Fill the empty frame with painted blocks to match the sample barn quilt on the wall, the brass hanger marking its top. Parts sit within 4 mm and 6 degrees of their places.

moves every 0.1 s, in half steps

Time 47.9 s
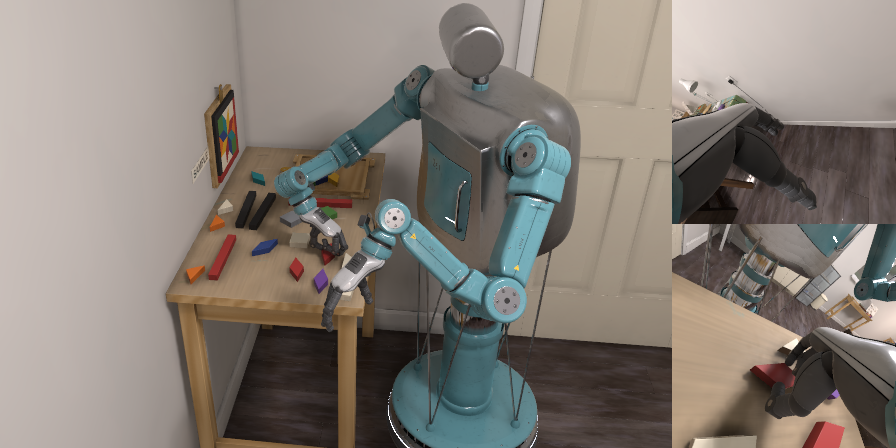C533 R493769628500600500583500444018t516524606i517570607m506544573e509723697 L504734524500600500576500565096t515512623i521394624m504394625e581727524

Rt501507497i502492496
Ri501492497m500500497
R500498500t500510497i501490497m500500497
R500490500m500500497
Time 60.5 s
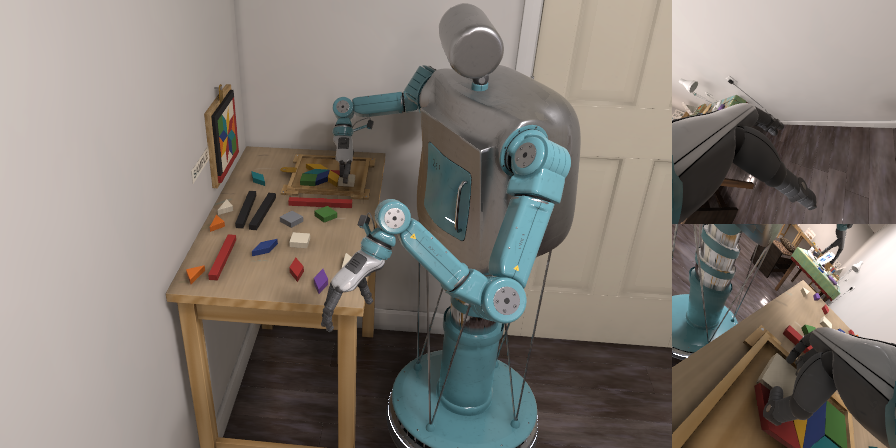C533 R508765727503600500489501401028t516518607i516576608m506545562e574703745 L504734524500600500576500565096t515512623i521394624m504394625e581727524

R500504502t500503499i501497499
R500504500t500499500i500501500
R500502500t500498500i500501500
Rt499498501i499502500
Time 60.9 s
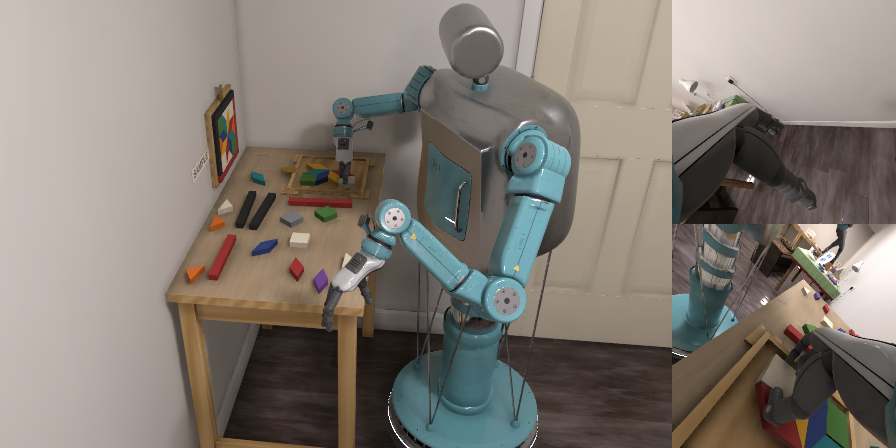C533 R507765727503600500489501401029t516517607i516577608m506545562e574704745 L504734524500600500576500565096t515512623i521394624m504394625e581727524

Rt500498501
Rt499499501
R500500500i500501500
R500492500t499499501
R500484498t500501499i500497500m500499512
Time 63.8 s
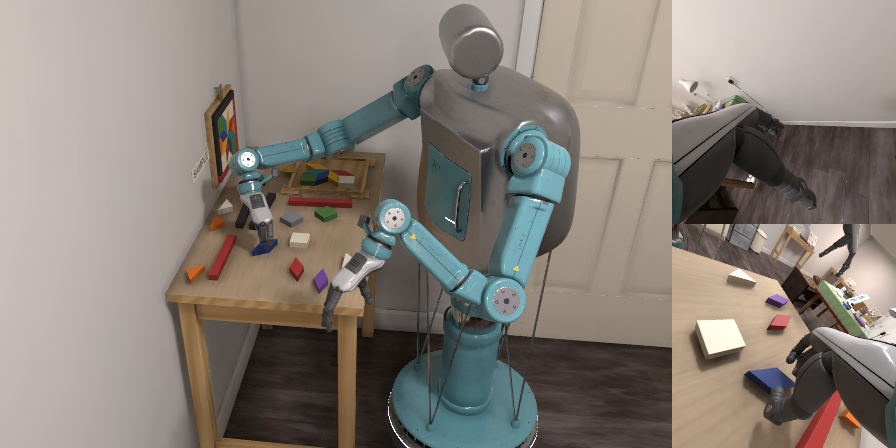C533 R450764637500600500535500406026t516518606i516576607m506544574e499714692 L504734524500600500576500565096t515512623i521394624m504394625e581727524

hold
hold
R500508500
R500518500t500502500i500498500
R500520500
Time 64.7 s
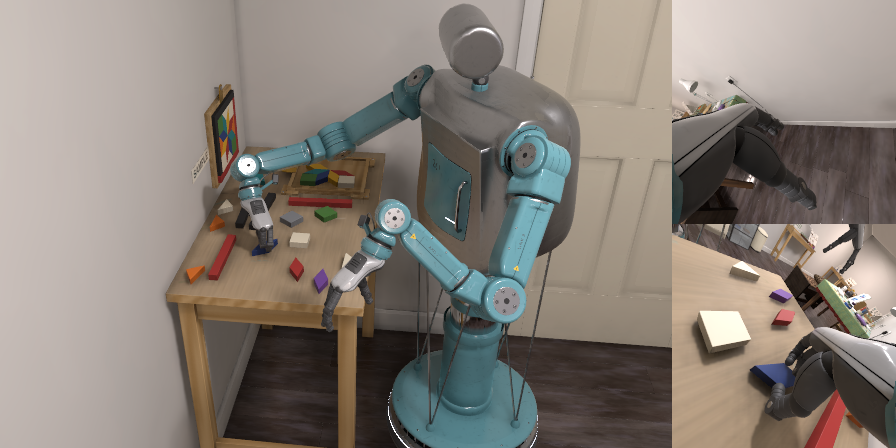C533 R449768637500600500535500406018t517524606i517570607m506544574e500715691 L504734524500600500576500565096t515512623i521394624m504394625e581727524

Rt500504498i500496498m500500497
Rt500507497i501492496
Rt501508498m500500497
R500498500t501510497i501490497m500500497
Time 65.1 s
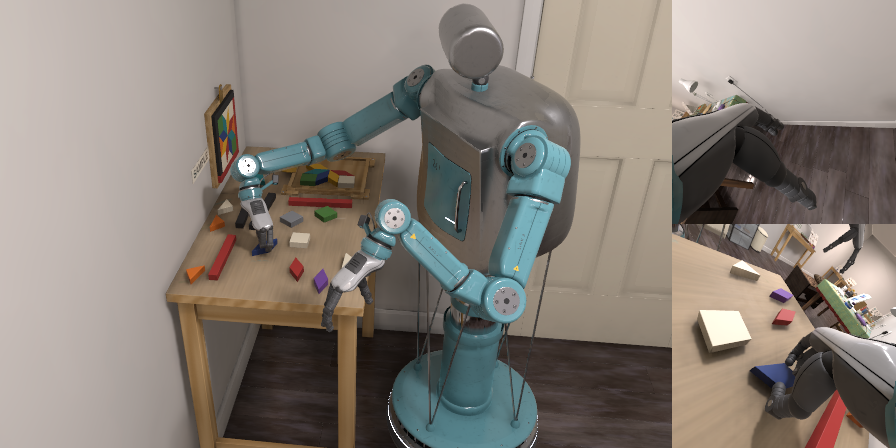C533 R450769637500600500535500406018t517524606i517569607m506544571e500715691 L504734524500600500576500565096t515512623i521394624m504394625e581727524

R500490500m500500497
R500478502m500500497
R505462511500502500500i502490496m500500497
R511452524500504498500
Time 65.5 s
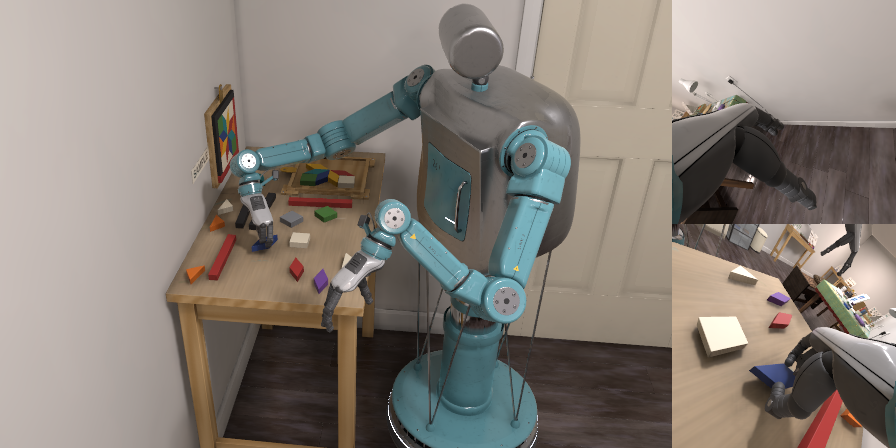C533 R450764638500600500535500406018t517524607i517569608m506544567e500714693 L504734524500600500576500565096t515512623i521394624m504394625e581727524

R525456547500506496500m500500497
R534466569500508498500
R547480594500512498500
R557492614500514496500m500501498
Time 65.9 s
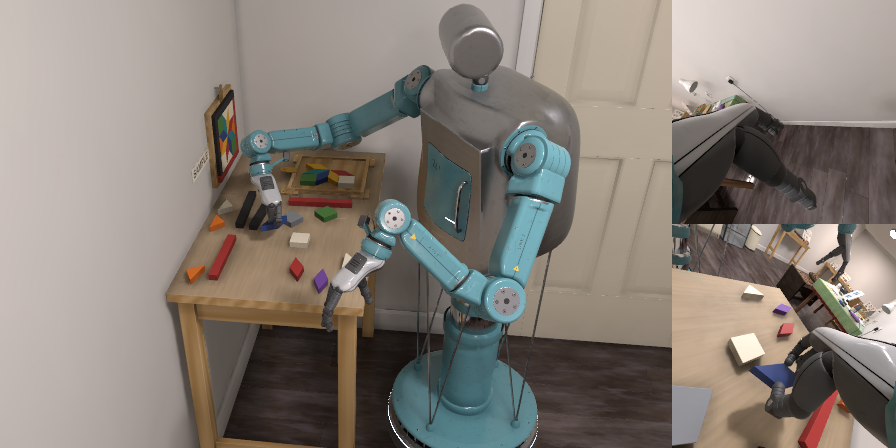C533 R457756652501600501528500404018t517524607i517569608m506544564e506714710 L504734524500600500576500565096t515512623i521394624m504394625e581727524

R564498624500514496500
R562500622500516498500
R556500607500514498500
R549500594500512498500e563432582
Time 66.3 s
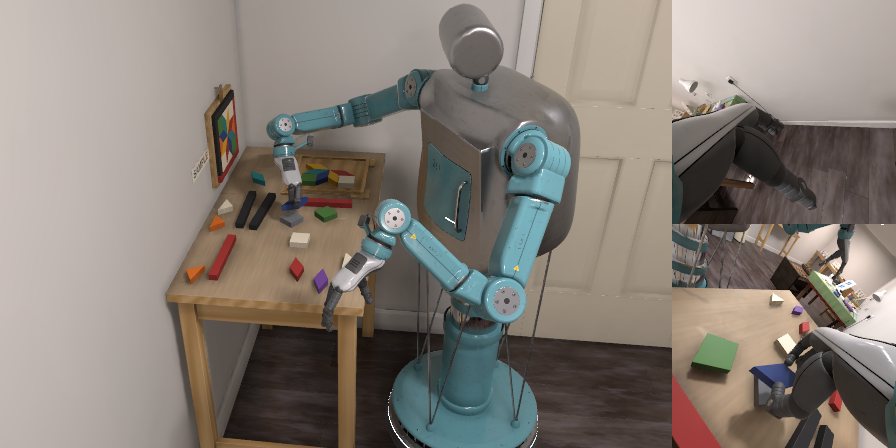C533 R470756678502600501517500402018t517524607i517569608m506545563e523707734 L504734525500600500576500565096t515512623i521394624m504394625e581727524

R544502588500510498500e558434567
R544502586500510500500e567476542
R544502586500510500500e578510525
R549502594500512498500e584518518
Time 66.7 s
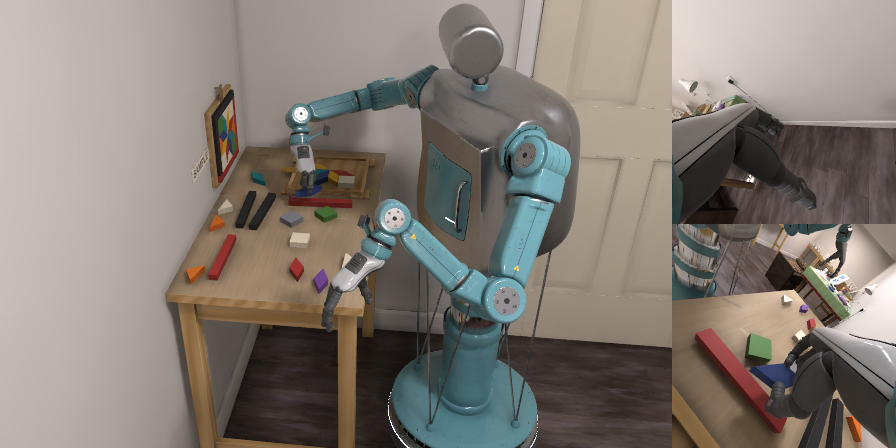C533 R479756696501600500510500400018t517524607i517569608m506545563e538700745 L504734524500600500576500565096t515512623i521394624m504394625e581727524

R557502610500514498500
R564504622502514498500
R565506627502516496500
R564508624502516496500
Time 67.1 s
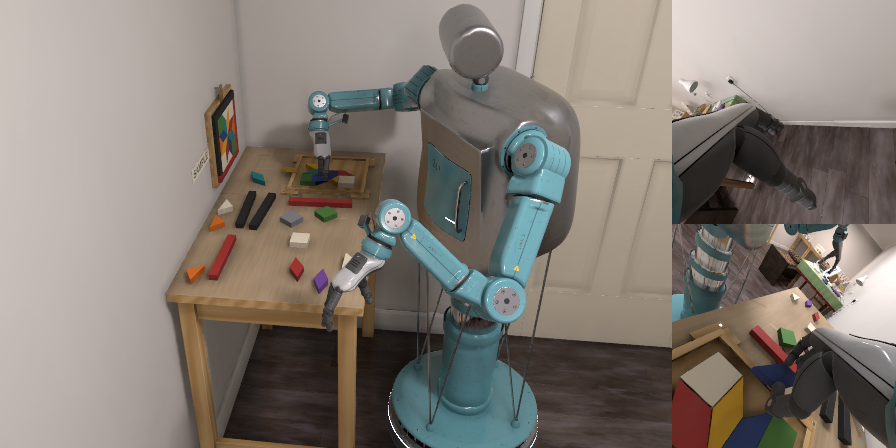C533 R492756721501600499499499400018t517524607i517569608m506545563e557703747 L504734524500600500576500565096t515512623i521394624m504394625e581727524

R564514620502514498500
R558516608502514498500
R546516584500510498500
R532514556500506498500e514492502
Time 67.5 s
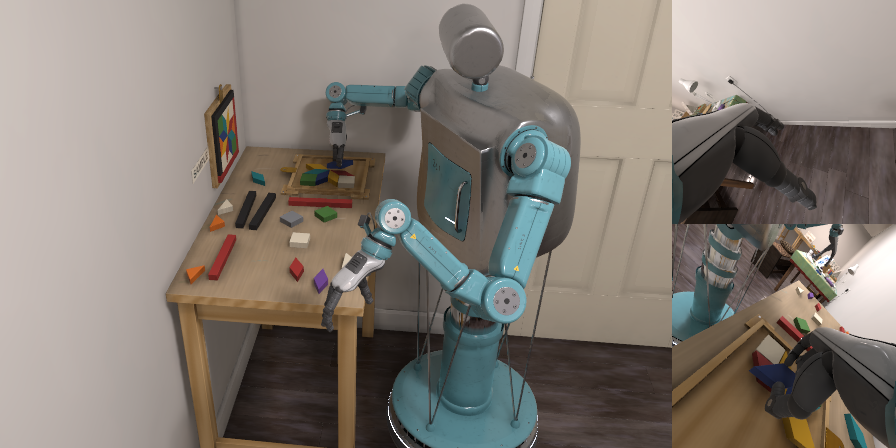C533 R503758743501600499489499401018t517524607i517569608m506545563e567703746 L504734524500600500576500565096t515512623i521394624m504394625e581727524

R520514533502504496500
R510510515
R503506504500502498500
hold
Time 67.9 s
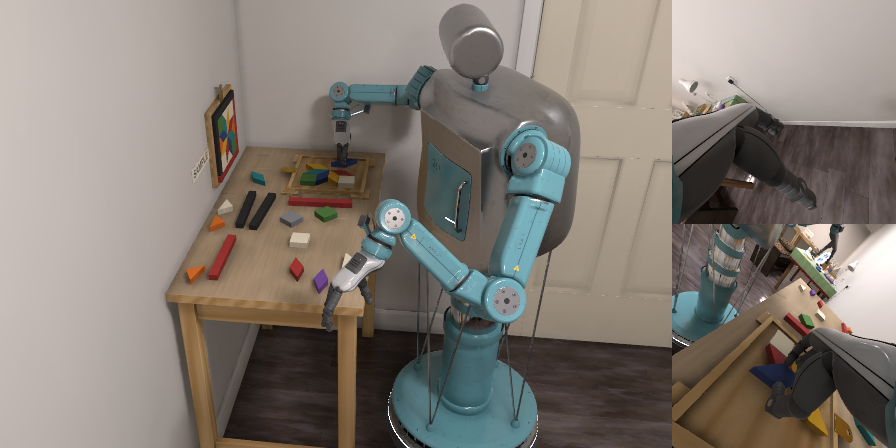C533 R506760748502600500487500401018t517524607i517569608m506545563e568702746 L504734524500600500576500565096t515512623i521394624m504394625e581727524

R502502500500500500500
hold
R500500500
R500502500502500502500
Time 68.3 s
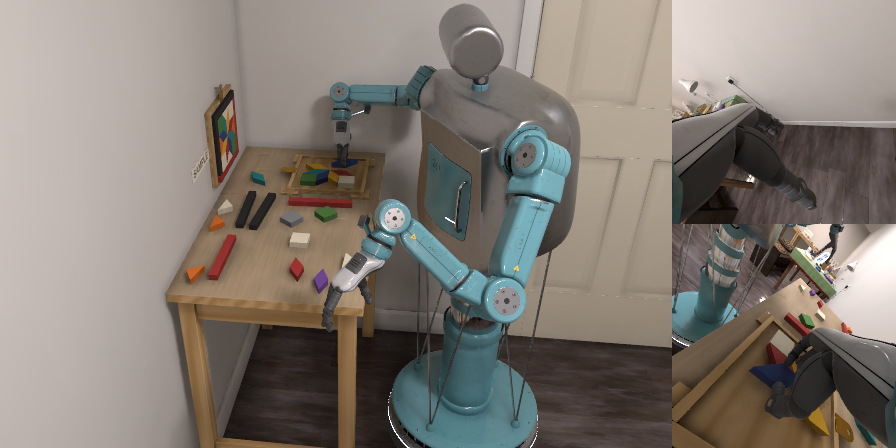C533 R506760748502600500487500401018t517524607i517569608m506545563e568702746 L504734524500600500576500565096t515512623i521394624m504394625e581727524

R500504498502502504500
R502510498502504504500
R502514498
R498516500
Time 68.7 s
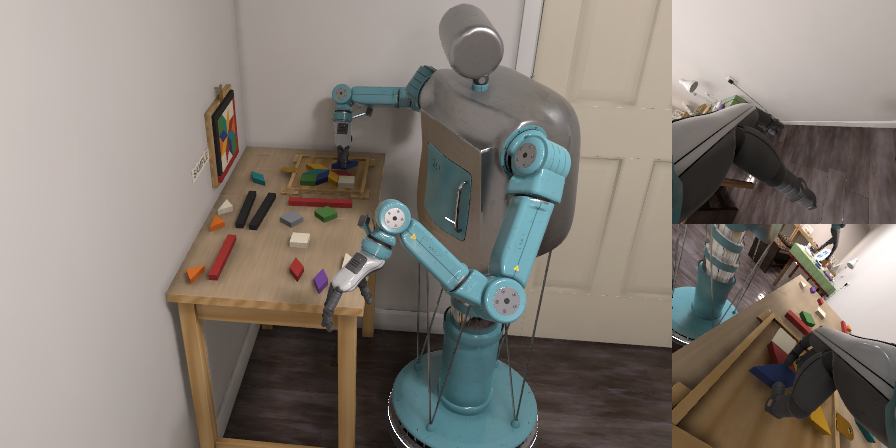C533 R506762748500600501486501401018t517524607i517569608m506545563e570704746 L504734524500600500576500565096t515512623i521394624m504394625e581727524

R498514500
R498510500
R498508500
R498506500t500506498i500494498
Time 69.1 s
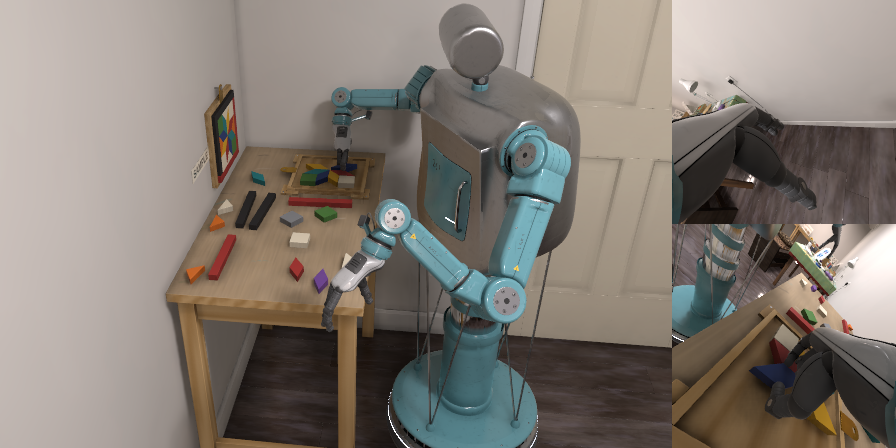C533 R506764748500600501485501401018t517524607i517569608m506545563e569705745 L504734524500600500576500565096t515512623i521394624m504394625e581727524

R498504500t500501500i500499500
Rt500499500i500501500
Rt500498500i500502500
R500500500t500497500i500503500
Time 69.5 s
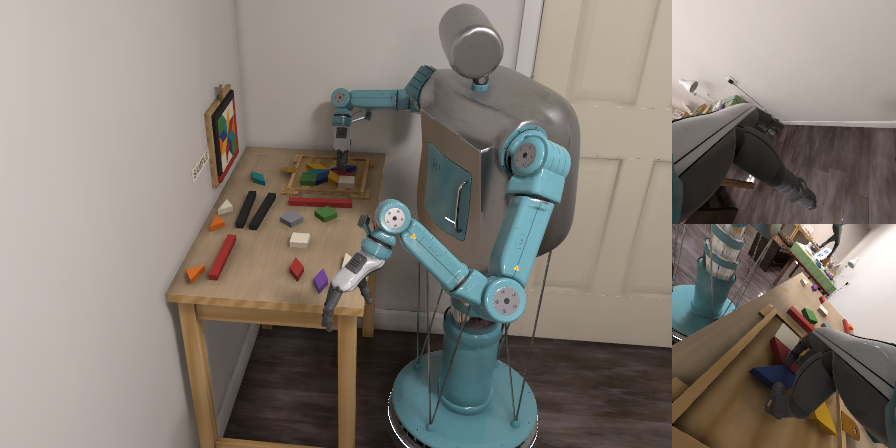C533 R505765748500600501486501401019t517523607i517570608m506545563e568705745 L504734524500600500576500565096t515512623i521394624m504394625e581727524

Rt500498500m500499504
Rm500499506
R500496500m500500506
R500488500m500500506
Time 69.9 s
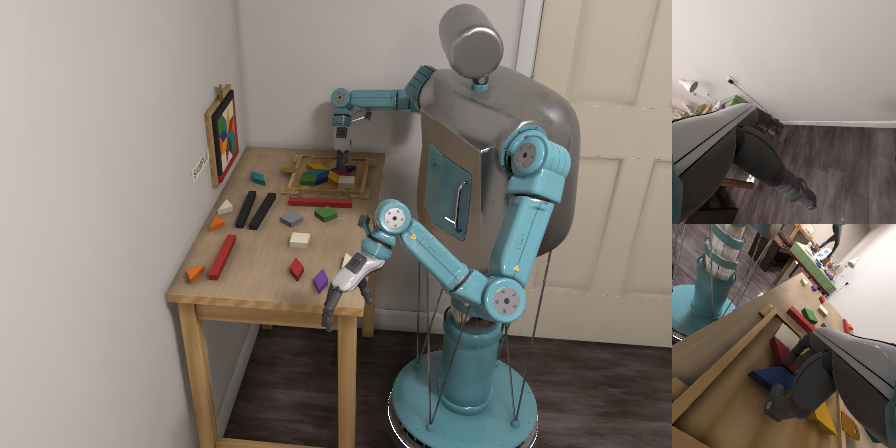C533 R505765748500600501486501401022t517521607i517572608m506544568e568705745 L504734524500600500576500565096t515512623i521394624m504394625e581727524

R501478494500498500500t499497500i499503500m500500505
R500470482500494500500m500500504
R501468462500488500500
R502472436500478500500
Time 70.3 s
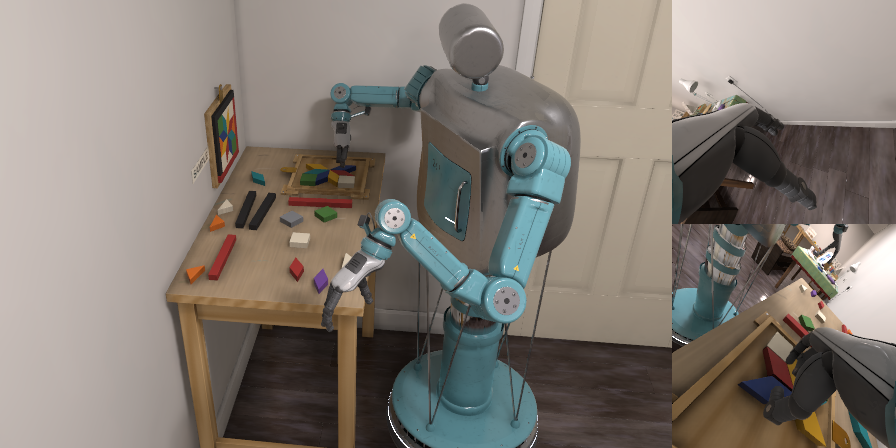C533 R505759743500600501490501400026t516518607i516575608m506544573e570703746 L504734524500600500576500565096t515512623i521394624m504394625e581727524

R503482408498468500500m500500501
R502492379498458498500e484500502
R500496361498452498500e467496506
R501500355498450500500e449496506
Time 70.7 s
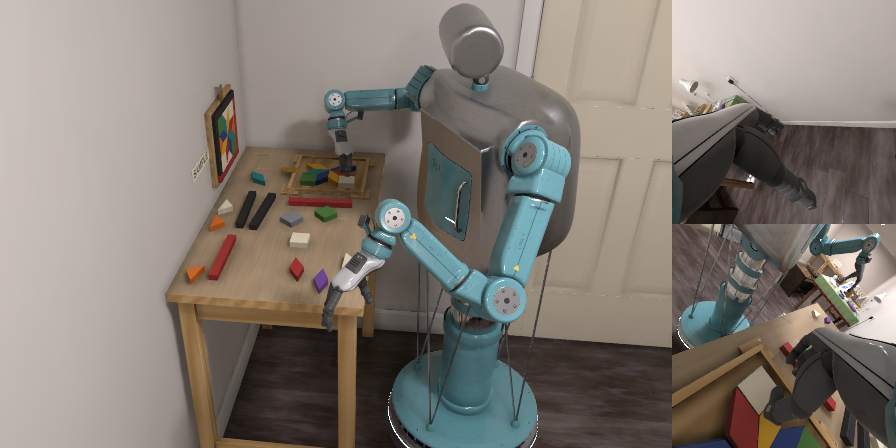C533 R506756719500600501519501402026t516518607i516575608m506544574e567703746 L504734524500600500576500565096t515512623i521394624m504394625e581727524

R501500355498450500500
R501500353498452500500
R502500365496456500500
R501500387496462500500
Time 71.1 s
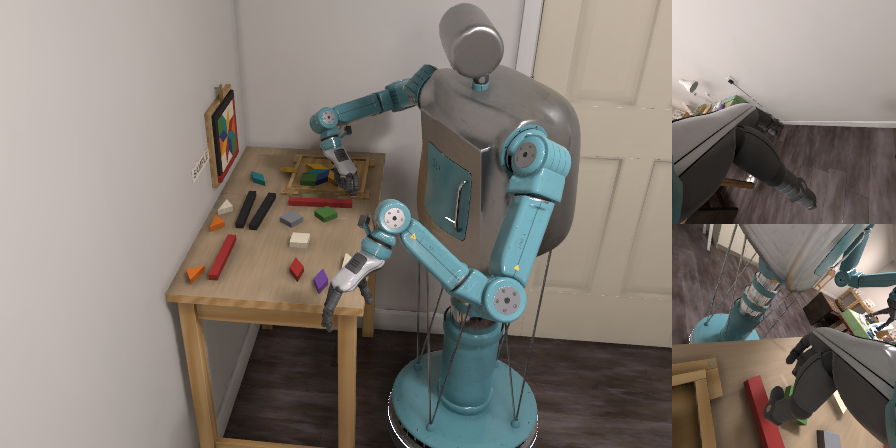C533 R507757689500600501553501415026t516518607i516575608m506544574e548701746 L504734524500600500576500565096t515512623i521394624m504394625e581727524

R501500407498468500500
R502500414498470500500e426532461
R501500407498468500500e437570436
R500500399498466500500
